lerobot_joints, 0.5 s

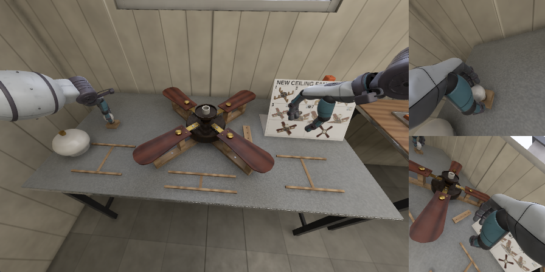R joints 147 71 -119 124 81 -48 25, 647 -261 274, 1 0 -100, 85 52 1, 43, tips 21 26 153, 34 90 154, 9 90 155. L joints 125 71 -120 87 54 -53 80, 756 656 79, 0 0 -100, -71 -71 1, 58, tips 21 -19 153, 34 -97 155, 9 -97 154. Torso joints 429. Base. Camera 217 13 620, 66 11 -75, 16 -99 0
{"right_j1.pos": 146.5, "right_j2.pos": 70.7, "right_j3.pos": -119.4, "right_j4.pos": 123.5, "right_j5.pos": 81.0, "right_j6.pos": -48.1, "right_j7.pos": 24.9, "right_grip.pos": 36, "right_thumb_x.pos": 21.2, "right_thumb_y.pos": 26.0, "right_thumb_z.pos": 153.1, "right_index_x.pos": 33.6, "right_index_y.pos": 89.6, "right_index_z.pos": 154.4, "right_middle_x.pos": 9.1, "right_middle_y.pos": 89.8, "right_middle_z.pos": 154.8, "left_j1.pos": 125.0, "left_j2.pos": 71.4, "left_j3.pos": -120.2, "left_j4.pos": 87.0, "left_j5.pos": 53.8, "left_j6.pos": -53.3, "left_j7.pos": 80.0, "left_grip.pos": 49, "left_thumb_x.pos": 21.2, "left_thumb_y.pos": -19.0, "left_thumb_z.pos": 153.3, "left_index_x.pos": 33.6, "left_index_y.pos": -97.2, "left_index_z.pos": 154.7, "left_middle_x.pos": 9.0, "left_middle_y.pos": -97.2, "left_middle_z.pos": 154.4, "t1.pos": 429.1, "forward.pos": 0.0, "left.pos": 0.0, "turn_left.pos": 0.0}

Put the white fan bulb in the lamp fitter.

{"right_j1.pos": 146.5, "right_j2.pos": 70.8, "right_j3.pos": -119.4, "right_j4.pos": 123.5, "right_j5.pos": 81.0, "right_j6.pos": -48.1, "right_j7.pos": 24.9, "right_grip.pos": 36, "right_thumb_x.pos": 21.2, "right_thumb_y.pos": 25.4, "right_thumb_z.pos": 153.4, "right_index_x.pos": 33.6, "right_index_y.pos": 89.9, "right_index_z.pos": 154.4, "right_middle_x.pos": 9.3, "right_middle_y.pos": 90.1, "right_middle_z.pos": 154.9, "left_j1.pos": 124.7, "left_j2.pos": 71.4, "left_j3.pos": -120.2, "left_j4.pos": 87.1, "left_j5.pos": 53.5, "left_j6.pos": -53.1, "left_j7.pos": 80.4, "left_grip.pos": 38, "left_thumb_x.pos": 21.2, "left_thumb_y.pos": -26.0, "left_thumb_z.pos": 153.3, "left_index_x.pos": 33.6, "left_index_y.pos": -89.2, "left_index_z.pos": 154.7, "left_middle_x.pos": 9.0, "left_middle_y.pos": -90.2, "left_middle_z.pos": 154.4, "t1.pos": 429.1, "forward.pos": -0.1, "left.pos": -0.1, "turn_left.pos": 0.0}
